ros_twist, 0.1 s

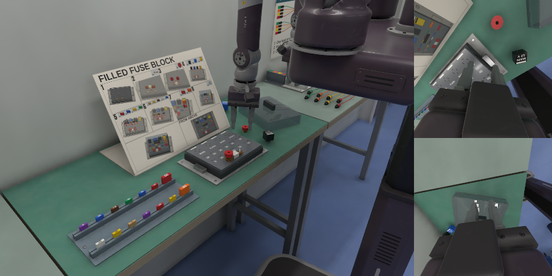R 292 -363 131, 0 0 -100, -99 16 0, 26. L 332 -33 73, 1 0 -100, -90 -44 -1, 42. Base. Camera -96 810 554, 48 -72 -49, -83 -56 1

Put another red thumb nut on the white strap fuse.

right_twist: {linear: {x: -0.002, y: 0.003, z: 0.003}, angular: {x: 0.00, y: 0.00, z: 0.00}}
right_gripper: {position: 0.026}
left_twist: {linear: {x: -0.013, y: -0.020, z: -0.012}, angular: {x: -0.03, y: -0.03, z: 0.31}}
left_gripper: {position: 0.042}
cmd_vel: {linear: {x: 0.000, y: 0.000}, angular: {z: 0.00}}
